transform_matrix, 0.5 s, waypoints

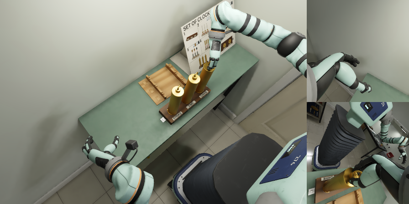R 481 -194 244, 0 1 -100, -64 76 1, 16, tips 13 22 105, 21 50 106, 6 51 106. L 469 351 321, 63 -44 -64, -58 -82 0, 66, tips 13 0 105, 20 -79 106, 5 -79 105. Base. Camera 265 337 866, 34 -31 -89, -65 -76 2
right matrix: -0.765 -0.645 -0.003 0.481 -0.645 0.764 0.009 -0.194 -0.003 0.009 -1.000 0.244; gripper: 0.016; thumb: 0.013 0.022 0.105; index: 0.021 0.050 0.106; middle: 0.006 0.051 0.106
left matrix: 0.522 -0.576 0.629 0.469 -0.371 -0.817 -0.441 0.351 0.768 -0.003 -0.641 0.321; gripper: 0.066; thumb: 0.013 0.000 0.105; index: 0.020 -0.079 0.106; middle: 0.005 -0.079 0.105
base: 0.000 0.000 0.000

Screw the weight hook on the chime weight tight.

right matrix: -0.908 -0.420 -0.001 0.481 -0.420 0.908 -0.003 -0.195 0.002 -0.002 -1.000 0.244; gripper: 0.000; thumb: 0.015 0.041 0.099; index: 0.019 0.041 0.102; middle: 0.004 0.042 0.101
left matrix: 0.521 -0.577 0.629 0.469 -0.372 -0.817 -0.441 0.350 0.768 -0.004 -0.640 0.322; thumb: 0.012 0.000 0.105
